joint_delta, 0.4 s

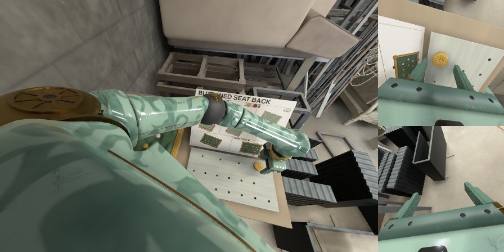R joints -31 18 4 48 21 31 21, 77 -501 655, 64 -37 -68, -65 -74 -21, 110. L joints 68 -6 -95 57 96 -90 34, 453 -64 912, 1 0 -100, -86 -51 0, 63. Torso joints 450. Base. Head 43 54. Camera 87 49 1477, 43 40 -81, 68 -73 0

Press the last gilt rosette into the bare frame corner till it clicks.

L476482499449477529463500 B500500500
